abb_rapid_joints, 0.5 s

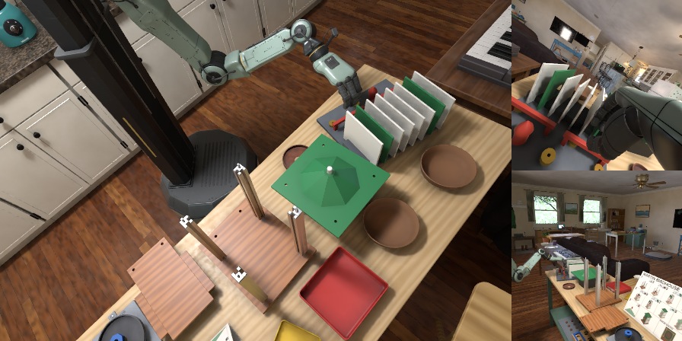R joints 2 21 93 -44 -75 55, 723 -169 112, 27 -26 -93, 46 -81 36, 22, tips 19 36 148, 27 77 150, 5 77 150, -16 77 145. Torso joints 556. Base. Camera 550 -904 915, -15 51 -85, 98 0 -18
MoveAbsJ [2.3,20.9,93.2,-44.2,-74.9,54.9], vmax, fine, tool0;
g_MoveTo 21.6;
Set_thumb [19.4,36.1,148.2];
Set_index [27.2,76.7,149.8];
Set_middle [5.2,77.0,149.9];
Set_ring [-16.1,77.1,145.5];
Set_torso [556.2];
Set_base [0.0,0.0,0.0];

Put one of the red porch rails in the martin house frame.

MoveAbsJ [1.9,22.0,90.2,-45.8,-74.5,57.9], vmax, fine, tool0;
Set_thumb [19.5,36.0,148.2];
Set_index [27.1,77.0,149.8];
Set_middle [5.3,77.2,149.4];
Set_ring [-16.1,77.7,145.5];
